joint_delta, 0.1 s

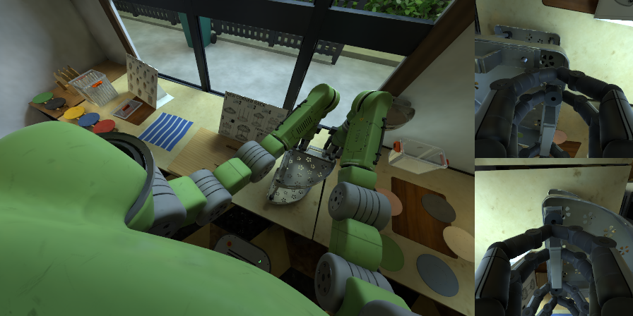R joints -5 22 62 26 125 142 -51, 615 -152 337, 0 0 -100, -100 -2 0, 0, tips 18 -7 142, 18 4 141, -18 15 145, -18 -11 145. L joints -23 36 36 38 125 141 -24, 609 -23 319, 0 0 -100, 99 15 0, 0, tips 18 9 141, 18 -3 140, -18 -17 146, -18 17 146. Torso joints 833. Base. Camera 98 30 905, 47 24 -85, 45 -89 0

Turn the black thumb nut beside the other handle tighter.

R500500500500500500500503t500493502i500507503m500495499r500505498 L502501503494507494467500t500485492i500520487m500537477r500462477 B500500500
